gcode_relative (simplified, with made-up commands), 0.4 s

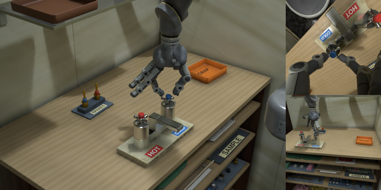R 582 -92 168, 0 0 -100, 71 70 0, 28, tips 0 -27 176, 30 122 159, 0 25 178, -30 122 159. Camera -88 923 860, 53 -68 -51, -79 -61 0

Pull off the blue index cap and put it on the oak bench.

G91 G1 X0.7 Y-0.8 Z-14.7 A0.0 B0.0 C0.0 S19.9
M100 (thumb) 0.0 5.5 -0.1
M100 (index) 0.0 -1.6 1.5
M100 (middle) 0.0 -4.3 -0.7
M100 (ring) 0.0 -1.6 1.5
